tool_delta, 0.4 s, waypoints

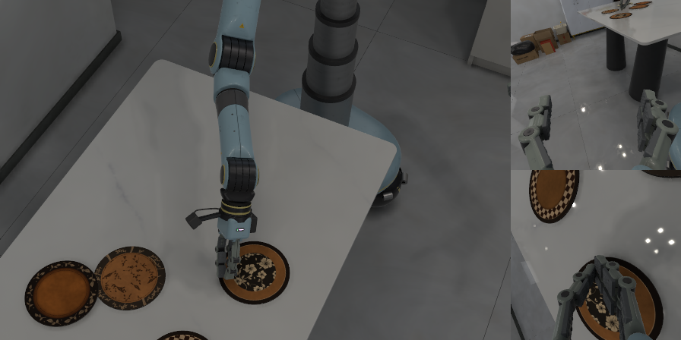R -47 1479 814, -11 82 -56, -40 48 78, 0. L 707 1456 1300, -64 30 -71, -69 20 70, 104. Camera 1521, 1 80 60, 100 -1 0

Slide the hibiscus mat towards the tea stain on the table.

R461498499499496488500 L501500500
